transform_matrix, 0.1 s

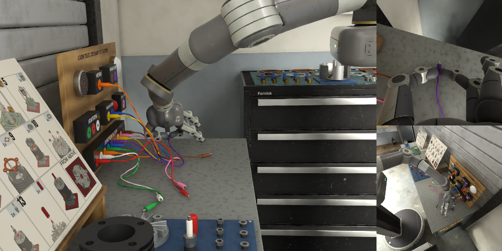R 648 -166 38, 11 -65 -75, -95 -30 12, 2, tips 0 -14 160, 30 103 172, 0 11 161, -30 105 171. Base. Camera 275 1131 411, 22 -94 -24, -97 -22 -3
matrix: 0.303 -0.946 0.113 0.648 -0.696 -0.301 -0.651 -0.166 0.651 0.118 -0.750 0.038; gripper: 0.002; thumb: 0.000 -0.014 0.160; index: 0.030 0.103 0.172; middle: 0.000 0.011 0.161; ring: -0.030 0.105 0.171
base: 0.000 0.000 0.000

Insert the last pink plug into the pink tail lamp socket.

matrix: 0.303 -0.946 0.112 0.648 -0.696 -0.300 -0.652 -0.166 0.651 0.120 -0.750 0.041; gripper: 0.000; thumb: 0.000 0.010 0.140; index: 0.030 0.096 0.176; middle: 0.000 -0.025 0.131; ring: -0.030 0.097 0.175
